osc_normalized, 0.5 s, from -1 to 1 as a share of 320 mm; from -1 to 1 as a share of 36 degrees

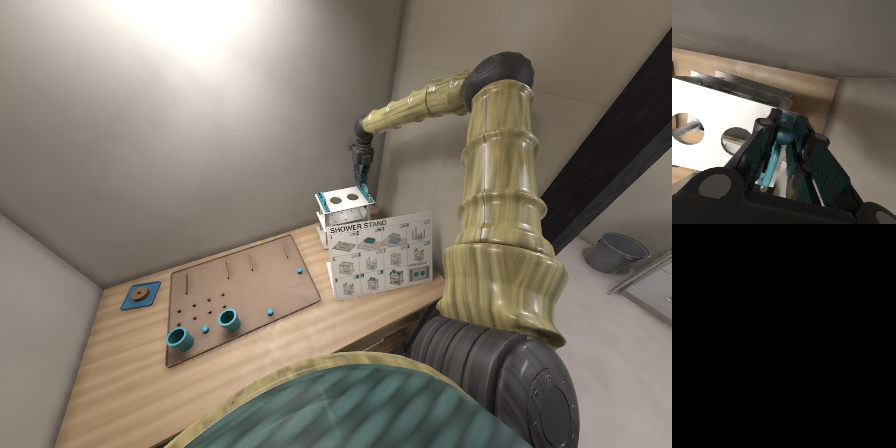R 779 -664 275, 0 -1 -100, -29 -96 1, 18. Base. Head -36 43. Camera 117 -50 829, 59 -42 -68, -58 -81 0

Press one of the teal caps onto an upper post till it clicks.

[-0.002, 0.000, -0.038, -0.002, 0.001, 0.006, 1.00, 0.000, 0.000, 0.000, 0.000, 0.000]
